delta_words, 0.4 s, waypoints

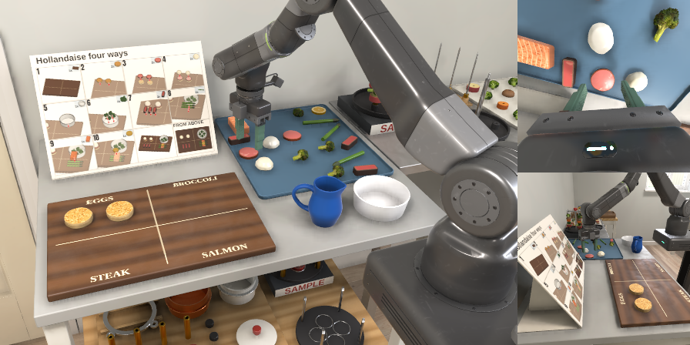R -7 645 1133, 0 100 0, 67 0 -74, 64. Base. Camera 696, 1 55 83, 100 -3 0

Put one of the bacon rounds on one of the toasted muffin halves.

R left 3 down 31 away 1 tipaway 0 close 7 B500500500
